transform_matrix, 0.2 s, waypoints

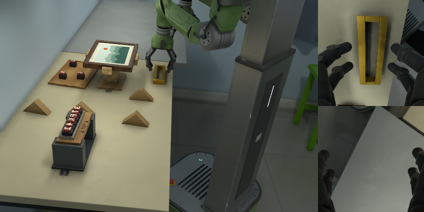R 364 -111 96, 0 0 -100, 34 94 -1, 126, tips 18 -74 147, 18 74 147, -18 74 147, -18 -74 147. L 274 142 43, 0 0 -100, -78 -63 0, 61, tips 18 39 147, 18 -38 147, -18 -39 146, -18 38 147. Base. Camera -592 1201 672, 54 -67 -52, -74 -66 9
right matrix: -0.941 0.338 -0.003 0.364 0.338 0.941 -0.005 -0.111 0.001 -0.005 -1.000 0.096; gripper: 0.126; thumb: 0.018 -0.074 0.147; index: 0.018 0.074 0.147; middle: -0.018 0.074 0.147; ring: -0.018 -0.074 0.147
left matrix: 0.632 -0.775 0.001 0.274 -0.775 -0.632 -0.001 0.142 0.001 0.000 -1.000 0.043; gripper: 0.061; thumb: 0.018 0.039 0.147; index: 0.018 -0.038 0.147; middle: -0.018 -0.039 0.146; ring: -0.018 0.038 0.147
base: 0.000 0.000 0.000

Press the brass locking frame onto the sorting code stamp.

right matrix: -0.941 0.338 -0.003 0.364 0.338 0.941 -0.005 -0.110 0.001 -0.005 -1.000 0.096
left matrix: 0.632 -0.775 0.000 0.273 -0.775 -0.632 -0.001 0.142 0.001 0.000 -1.000 0.030; gripper: 0.062; index: 0.018 -0.039 0.147; ring: -0.018 0.039 0.147
